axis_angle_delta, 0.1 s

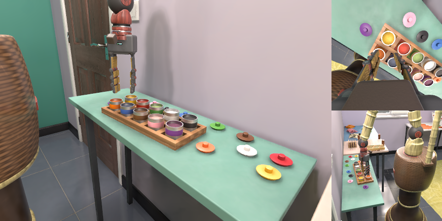R 474 -3 103, 0 0 -100, 72 -70 0, 47. Camera 184 -646 275, 56 75 -35, 81 -59 4

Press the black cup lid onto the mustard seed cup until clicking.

position: 5.1 -2.5 0.2; rotation: -0.01 0.06 -1.00 1.5; gripper: 2.8
